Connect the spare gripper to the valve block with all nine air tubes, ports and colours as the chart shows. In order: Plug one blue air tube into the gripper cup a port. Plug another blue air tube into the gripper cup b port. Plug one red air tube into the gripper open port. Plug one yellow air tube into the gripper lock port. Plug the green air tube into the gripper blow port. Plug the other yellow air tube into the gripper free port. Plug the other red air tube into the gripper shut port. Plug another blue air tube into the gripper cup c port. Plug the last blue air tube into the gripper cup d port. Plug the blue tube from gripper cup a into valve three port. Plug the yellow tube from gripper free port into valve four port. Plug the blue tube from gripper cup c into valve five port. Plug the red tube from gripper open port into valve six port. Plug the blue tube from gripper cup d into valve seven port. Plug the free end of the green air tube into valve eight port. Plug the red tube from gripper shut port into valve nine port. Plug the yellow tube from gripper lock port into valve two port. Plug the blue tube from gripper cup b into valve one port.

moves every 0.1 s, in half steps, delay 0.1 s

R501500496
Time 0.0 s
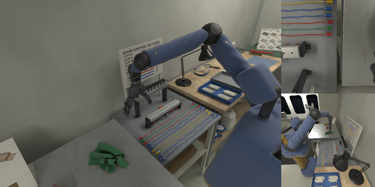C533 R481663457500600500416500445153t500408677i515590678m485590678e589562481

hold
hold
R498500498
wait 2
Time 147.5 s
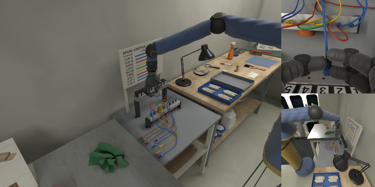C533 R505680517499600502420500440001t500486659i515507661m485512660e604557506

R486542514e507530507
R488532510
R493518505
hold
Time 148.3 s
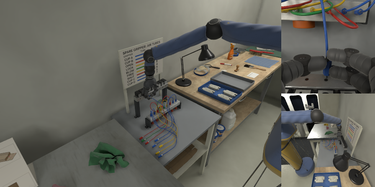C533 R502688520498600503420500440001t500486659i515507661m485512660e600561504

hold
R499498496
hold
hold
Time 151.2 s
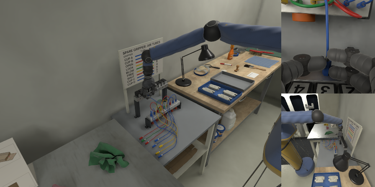C533 R499689524499600502421500438004t500485659i515510660m485512659e597563502

R497466491500500500500t500495500i500509500m500507501
R501450484500496500500i500504500m500505501
R505446470500490500500t500499500i500501500m500502500e535458522
R511462437500478500500t500501500m500499500e540460525
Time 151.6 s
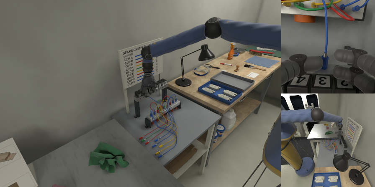C533 R499680520499600502424500435016t500480659i515518660m485519660e599556503

R518480406498466498500t500501500e539466523
R521492386498460498500
R522492382498456498500
R522494380498456498500
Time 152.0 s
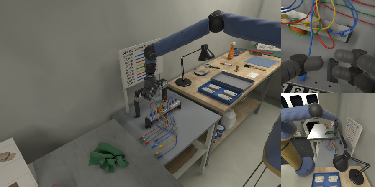C533 R504677498499600502445501416015t500481659i515518660m485518660e602550504

R522496380498456498500
R522498380498456498500e519478509
R522500380498454498500e510478504
R520516382498452498500e502492500
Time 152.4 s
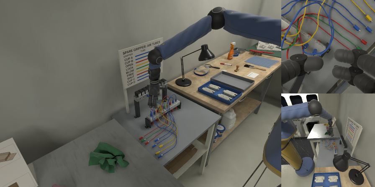C533 R510676473499600502476501403015t500481659i515518660m485518660e599545502

R519534386498450498500e498508500
R519558400498448498500e494522499
R517576414498450500500e492532499
R512594427498452500500
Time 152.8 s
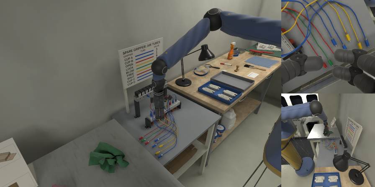C533 R514687451500600501515501401015t500481659i515518660m485518660e591549496

R510602439498454500500
R509608447498456500500
R510606455500462500500e490556496
R506598466500472502500e494552497
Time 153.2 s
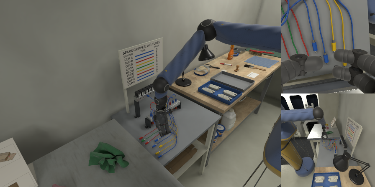C533 R516710440501600500546500411015t500481659i515518660m485518660e583563490

R501586480500484502500
R504568490500492502500
R501546496e527542523
R500524498e528528525
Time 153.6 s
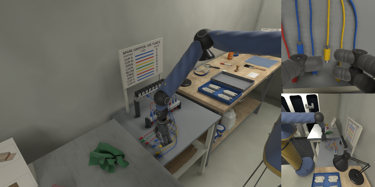C533 R516725437500600500553500415015t500481659i515518660m485518660e581574488

Re527510523
hold
hold
R502520498
